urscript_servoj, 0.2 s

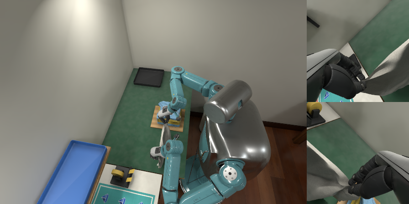R joints 93 43 -79 141 63 -103 97, 384 -138 213, -13 1 -99, 99 -9 -13, 0, tips 15 37 125, 23 49 125, 5 49 127. L joints 70 31 -56 134 51 -115 74, 406 107 214, -12 1 -99, -99 9 12, 0, tips 16 -42 122, 22 -57 124, 4 -57 124. Torso joints 282. Base. Camera 356 466 1195, 10 -61 -78, -99 -9 -5
servoj([1.6149, 0.7434, -1.3800, 2.4533, 1.0970, -1.7961, 1.6999]) # right
rq_move(255) # right
set_thumb([0.015, 0.037, 0.125]) # right
set_index([0.023, 0.049, 0.125]) # right
set_middle([0.005, 0.049, 0.127]) # right
servoj([1.2246, 0.5420, -0.9781, 2.3441, 0.8896, -2.0024, 1.2921]) # left
rq_move(255) # left
set_thumb([0.016, -0.042, 0.122]) # left
set_index([0.022, -0.057, 0.124]) # left
set_middle([0.004, -0.057, 0.124]) # left
set_torso([0.282])
set_base([0.000, 0.000, 0.0000])

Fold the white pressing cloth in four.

servoj([1.5769, 0.7471, -1.4172, 2.4822, 1.0414, -1.7874, 1.7273]) # right
set_thumb([0.017, 0.058, 0.118]) # right
set_index([0.019, 0.038, 0.121]) # right
set_middle([0.005, 0.041, 0.123]) # right
servoj([1.2348, 0.5856, -1.0653, 2.3722, 0.8777, -1.9395, 1.3431]) # left
set_thumb([0.016, -0.050, 0.119]) # left
set_index([0.021, -0.049, 0.121]) # left
set_middle([0.004, -0.055, 0.123]) # left
set_base([0.000, 0.000, -0.0004])
